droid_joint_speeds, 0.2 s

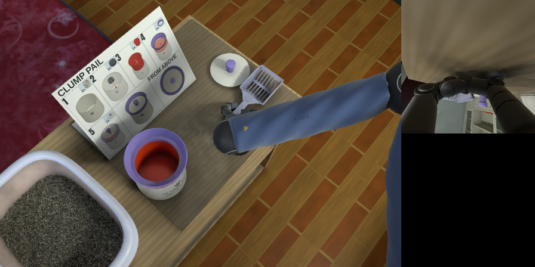R joints 120 43 -142 113 -78 -33 116, 792 -523 21, 44 -59 -68, 76 65 -7, 0, tips 0 -10 166, 15 -26 119, -15 35 177. Torso joints 531. Base. Camera 444 -28 1173, 30 -26 -92, -65 -76 0

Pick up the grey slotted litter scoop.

[0.00, 0.00, 0.00, 0.00, 0.00, 0.00, 0.00, 1.00, 0.000, 0.020, -0.007, 0.000, 0.000, 0.000, 0.000, -0.047, 0.006, 0.000, 0.000, 0.000, 0.00]
